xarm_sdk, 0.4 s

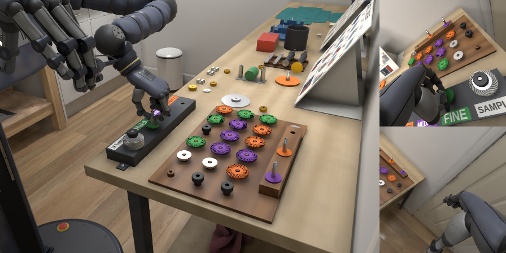R 440 -278 331, 0 0 -100, 100 0 0, 96, tips 15 -12 123, 21 106 124, 4 106 125, -13 107 122, -28 104 102. L 415 85 57, 0 0 -100, -100 0 0, 0, tips 17 -34 106, 19 -55 109, 6 -45 64, -10 -42 57, -22 -41 53. Base. Camera 703 -587 472, -24 83 -51, 96 27 -1
right.set_servo_cartesian([439.7, -277.7, 331.3, -180.0, 0.0, 90.0])
right.set_gripper_position(850)
right.move_thumb(14.9, -12.0, 123.1)
right.move_index(21.1, 105.6, 124.2)
right.move_middle(3.9, 106.3, 125.3)
right.move_ring(-12.5, 106.7, 121.6)
right.move_little(-28.1, 104.4, 102.2)
left.set_servo_cartesian([414.5, 85.3, 57.1, 180.0, 0.0, -90.0])
left.set_gripper_position(1)
left.move_thumb(17.3, -34.5, 106.5)
left.move_index(18.6, -54.6, 108.7)
left.move_middle(6.5, -44.7, 64.4)
left.move_ring(-10.4, -41.7, 57.5)
left.move_little(-21.8, -41.0, 52.5)
base.move(0.0, 0.0, 0.0)

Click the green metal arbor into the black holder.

right.set_servo_cartesian([439.7, -277.6, 331.3, -180.0, 0.0, 90.0])
left.set_servo_cartesian([412.9, 84.8, 41.0, 180.0, 0.0, -89.9])
left.set_gripper_position(0)
left.move_thumb(17.7, -38.1, 104.5)
left.move_index(19.3, -50.1, 106.3)
left.move_middle(6.4, -44.2, 64.8)
left.move_ring(-10.1, -41.5, 57.6)
left.move_little(-21.2, -40.5, 53.0)
base.move(-0.1, 0.0, 0.0)
